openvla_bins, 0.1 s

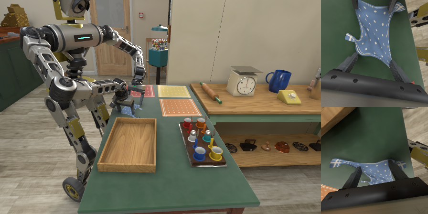R -207 27 1067, 4 69 72, -97 -16 21, 76. L -179 -37 1193, -19 97 17, -91 -24 35, 91. Base. Camera 543, 4 -89 -46

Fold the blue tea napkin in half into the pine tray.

128 128 127 129 128 129 186 130 128 129 127 123 126 210 128 128 128
